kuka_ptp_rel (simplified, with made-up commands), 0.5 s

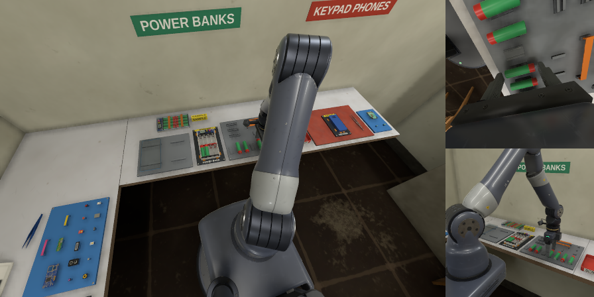R joints 29 49 95 0 37 -112, 437 -206 818, 0 0 -100, 99 -11 0, 74. Torso joints 512. Base. Camera 9 131 1525, 53 -17 -83, -31 -95 0

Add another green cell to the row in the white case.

PTP_REL {A1 0.03, A2 0.07, A3 -0.07, A4 -0.02, A5 0.05, A6 -0.02}
GRIP(57.8)
